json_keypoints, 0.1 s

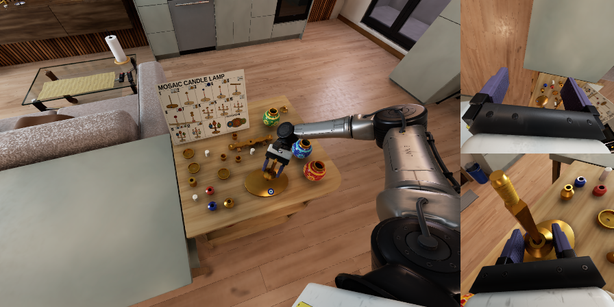R 343 -385 108, -30 82 -49, 94 35 0, 50. L 420 310 445, 0 0 -100, 93 -36 0, 94. Base. Camera 212 -46 749, 40 -36 -84, -66 -75 0
{"right": {"points": [378.7, -483.2, 167.8, 310.1, -397.3, 108.2, 375.7, -373.2, 108.5]}, "left": {"points": [420.2, 310.4, 564.8, 473.5, 289.8, 444.9, 367.2, 331.0, 444.7]}, "base": [0.0, 0.0, 0.000]}

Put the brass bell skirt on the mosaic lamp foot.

{"right": {"points": [378.7, -484.7, 132.0, 314.5, -396.2, 74.2, 370.3, -375.7, 74.2]}, "left": {"points": [420.0, 310.4, 564.7, 473.3, 289.6, 444.8, 367.0, 330.9, 444.6]}, "base": [0.1, 0.1, 0.000]}
